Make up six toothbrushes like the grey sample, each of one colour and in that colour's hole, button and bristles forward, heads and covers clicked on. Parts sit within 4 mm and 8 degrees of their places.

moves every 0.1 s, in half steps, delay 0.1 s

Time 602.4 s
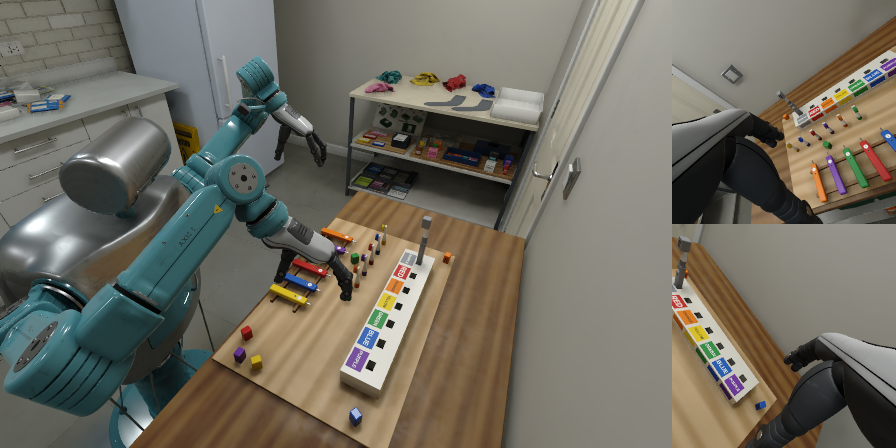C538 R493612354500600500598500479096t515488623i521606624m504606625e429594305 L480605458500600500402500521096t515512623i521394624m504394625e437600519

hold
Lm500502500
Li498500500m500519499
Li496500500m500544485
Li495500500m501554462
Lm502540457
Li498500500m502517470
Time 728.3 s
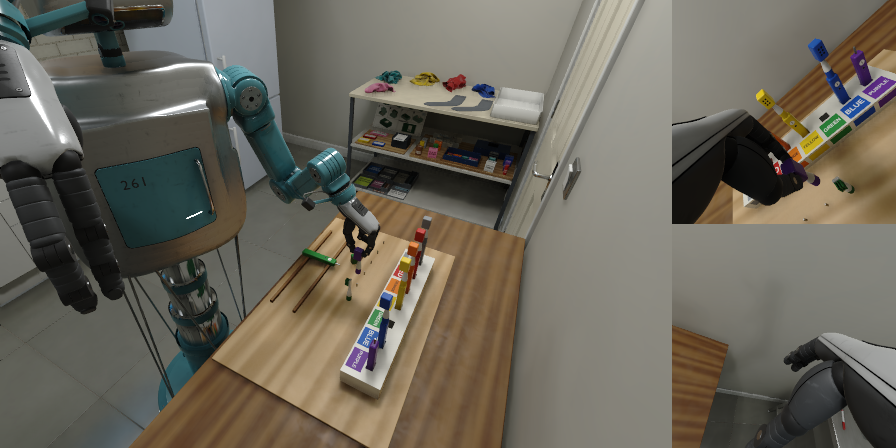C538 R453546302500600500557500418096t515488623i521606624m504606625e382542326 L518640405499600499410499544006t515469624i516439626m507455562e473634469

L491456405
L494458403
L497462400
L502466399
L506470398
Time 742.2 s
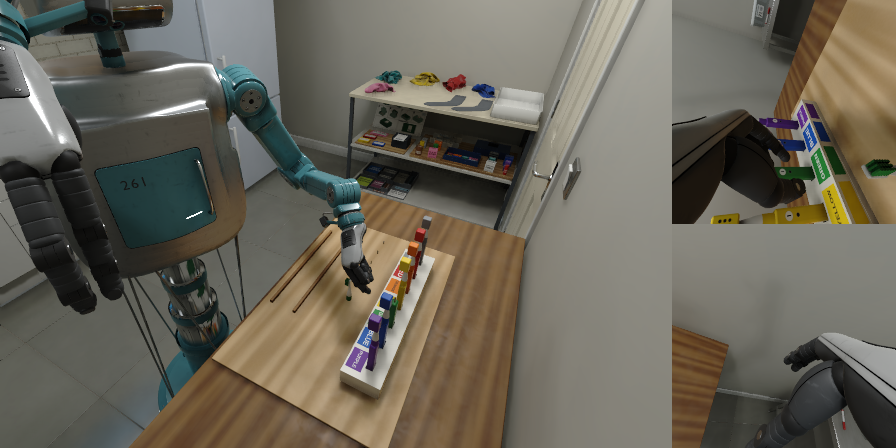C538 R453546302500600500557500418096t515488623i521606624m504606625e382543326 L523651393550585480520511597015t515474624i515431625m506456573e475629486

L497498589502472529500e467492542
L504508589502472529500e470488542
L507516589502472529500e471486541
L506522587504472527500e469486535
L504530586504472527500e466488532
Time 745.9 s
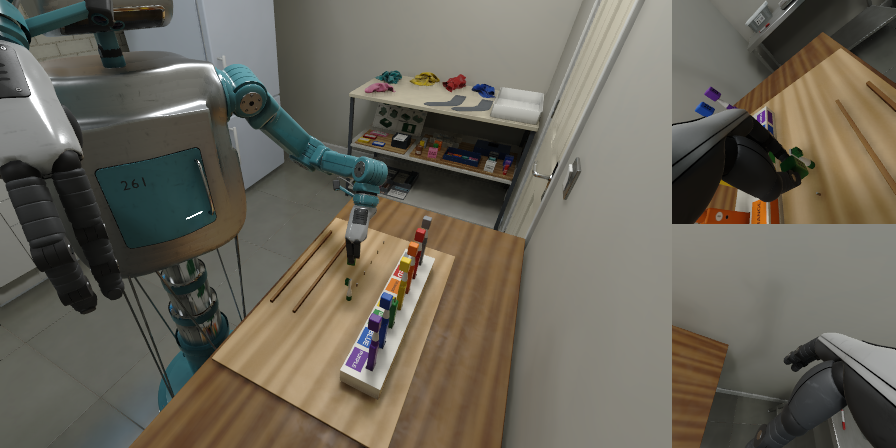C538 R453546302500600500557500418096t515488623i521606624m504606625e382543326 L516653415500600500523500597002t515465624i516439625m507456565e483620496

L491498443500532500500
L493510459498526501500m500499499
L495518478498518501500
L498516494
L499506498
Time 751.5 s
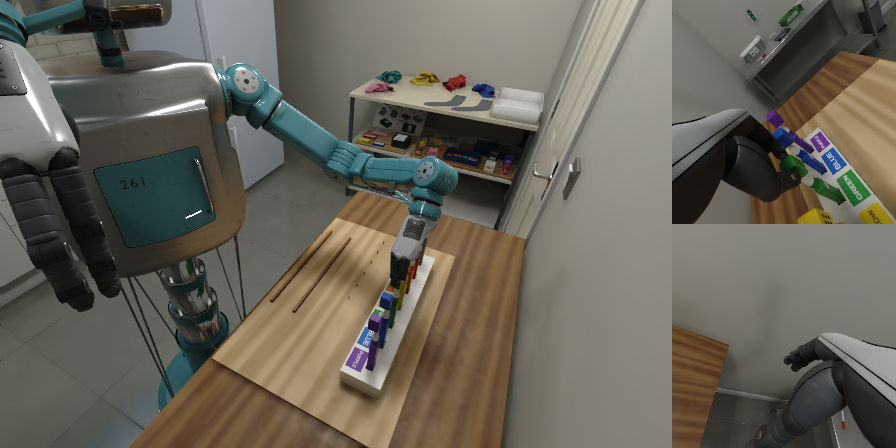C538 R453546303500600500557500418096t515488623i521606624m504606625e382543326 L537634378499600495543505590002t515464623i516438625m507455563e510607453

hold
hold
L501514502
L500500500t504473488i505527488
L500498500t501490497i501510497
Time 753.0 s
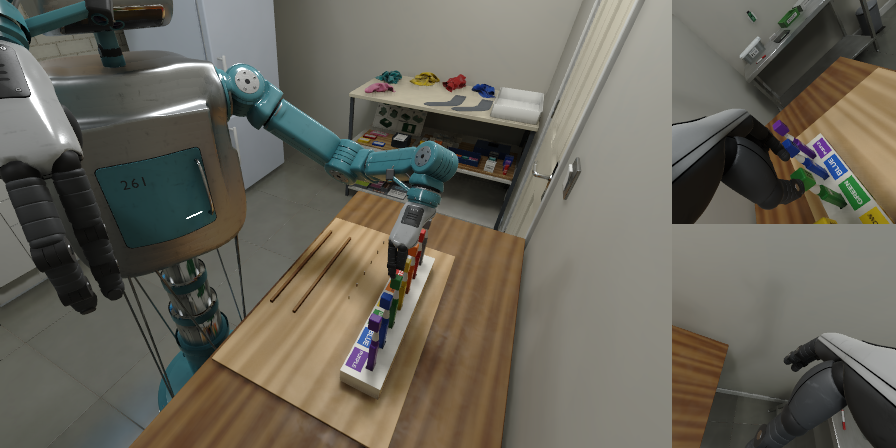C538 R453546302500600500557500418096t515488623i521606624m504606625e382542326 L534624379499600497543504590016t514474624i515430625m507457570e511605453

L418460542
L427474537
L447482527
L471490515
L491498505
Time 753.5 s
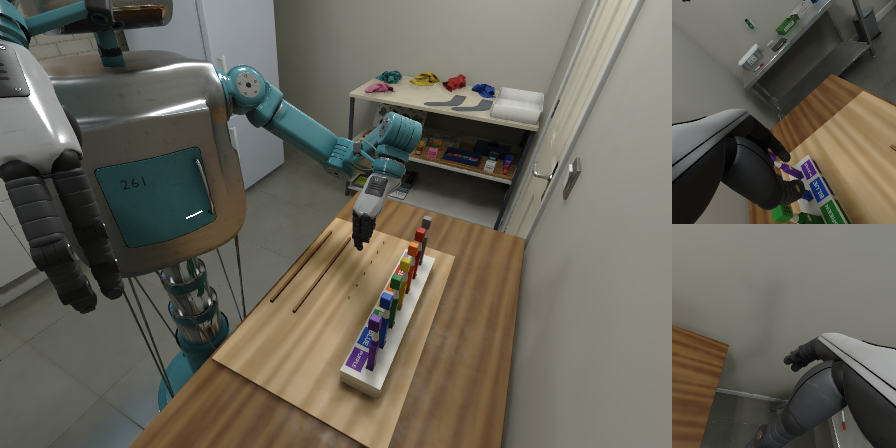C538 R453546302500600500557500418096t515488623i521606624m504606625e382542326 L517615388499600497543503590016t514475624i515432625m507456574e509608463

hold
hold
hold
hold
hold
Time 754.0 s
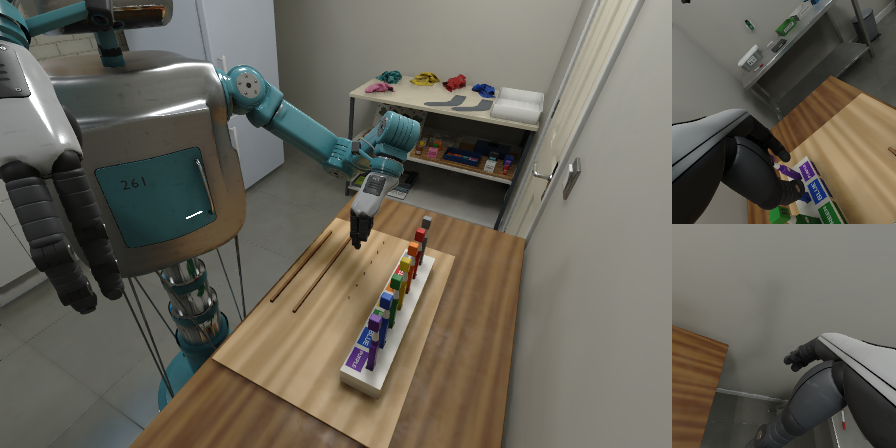C538 R453546302500600500557500418096t515488623i521606624m504606625e382542326 L517615388499600497543504590016t514475624i515432625m507456574e509608463

hold
hold
hold
hold
hold
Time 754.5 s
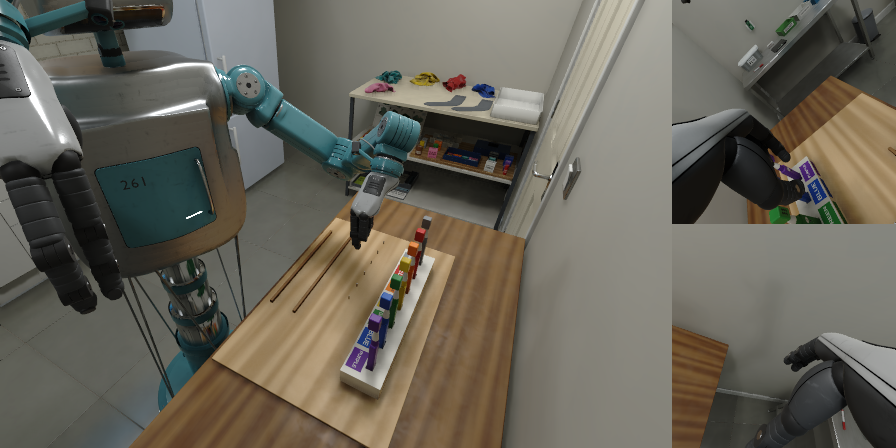C538 R453546302500600500557500418096t515488623i521606624m504606625e382542326 L517615388498600497543504590016t514475624i515432625m507456574e509608463

done
